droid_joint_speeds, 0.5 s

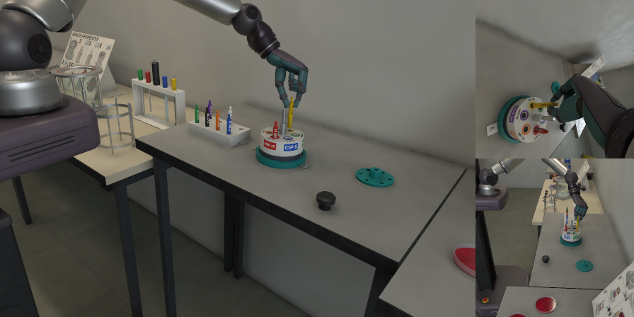R joints -21 62 -59 84 21 31 20, 600 -257 148, -24 -25 -94, 64 -77 4, 1, tips 15 34 125, 16 56 126, 7 44 65, -10 41 58, -22 41 53. Torso joints 753. Base. Camera -222 -680 422, 73 53 -43, 59 -80 2

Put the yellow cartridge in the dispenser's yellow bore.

[0.03, 0.07, 0.06, 0.00, 0.03, -0.08, 0.03, 1.00, 0.000, 0.000, 0.000, 0.000, 0.000, 0.000, 0.000, 0.000, 0.000, 0.000, 0.000, 0.000, 0.000, 0.000, 0.000, 0.000, 0.000, 0.000, 0.000]
